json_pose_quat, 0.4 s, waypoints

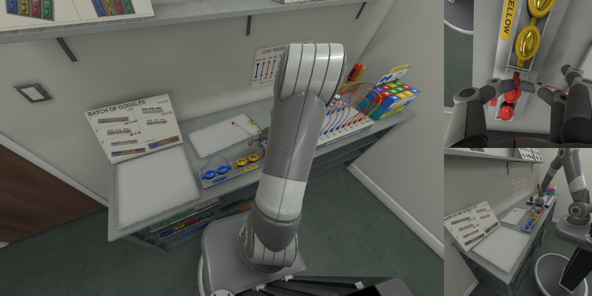R 482 -227 881, 6 3 -100, 93 37 7, 7, tips 0 -18 158, 30 94 176, 0 12 160, -30 95 176. Base. Camera 14 139 1593, 61 -15 -78, -24 -97 0
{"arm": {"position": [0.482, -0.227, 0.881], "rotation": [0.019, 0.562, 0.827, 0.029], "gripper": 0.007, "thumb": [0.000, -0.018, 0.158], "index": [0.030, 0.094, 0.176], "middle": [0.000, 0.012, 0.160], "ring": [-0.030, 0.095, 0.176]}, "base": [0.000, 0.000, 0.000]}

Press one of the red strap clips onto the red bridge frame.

{"arm": {"position": [0.482, -0.227, 0.870], "gripper": 0.000, "thumb": [0.000, -0.010, 0.154], "index": [0.030, 0.095, 0.176], "middle": [0.000, 0.001, 0.154]}}
